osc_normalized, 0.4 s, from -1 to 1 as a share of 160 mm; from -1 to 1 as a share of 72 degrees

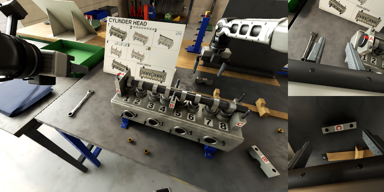R 573 -411 77, -1 0 -100, -39 -92 0, 110. L 442 135 239, 72 -26 -64, -34 -94 0, 45. Base. Head -9 46. Camera 119 -13 432, 68 -11 -72, -16 -99 0

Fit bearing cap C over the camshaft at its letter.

[0.016, -0.069, -0.141, -0.003, 0.001, -0.030, -1.00, 0.000, 0.000, 0.000, 0.000, 0.000, 0.000, 0.17, 0.000, 0.000, 0.000, 0.000, 0.000]
